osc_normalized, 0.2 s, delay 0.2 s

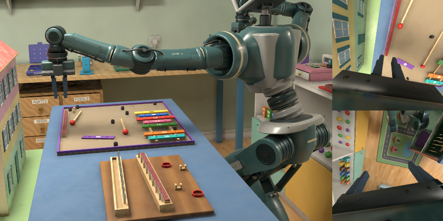R 339 -241 229, 0 0 -100, 0 100 0, 110. L 335 747 155, 1 0 -100, -50 -87 0, 22. Base. Camera -1061 1458 505, 73 -63 -26, -66 -75 -2

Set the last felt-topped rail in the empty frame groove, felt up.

[0.000, 0.000, 0.000, 0.000, 0.000, 0.000, -1.00, 0.000, 0.000, 0.000, 0.000, 0.000, 0.000, 0.60, 0.192, -0.118, -0.003]
